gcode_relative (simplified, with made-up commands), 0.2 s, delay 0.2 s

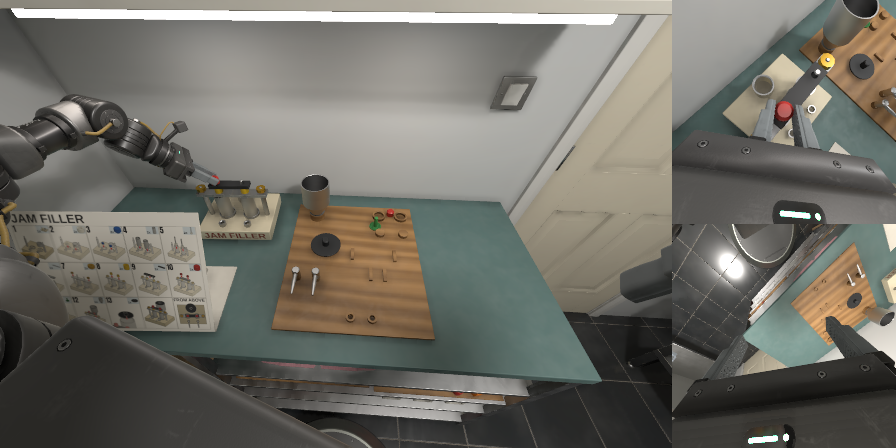R 266 -183 488, 11 16 -98, 20 96 18, 110. L 570 593 192, 49 -41 -77, -64 -77 0, 25. Base. Head 21 46. Camera 125 29 643, 64 25 -72, 36 -93 0

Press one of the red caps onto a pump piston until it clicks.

T2 G91 G1 X-0.1 Y0.2 Z-5.1 A0.0 B0.0 C0.0 S16.0
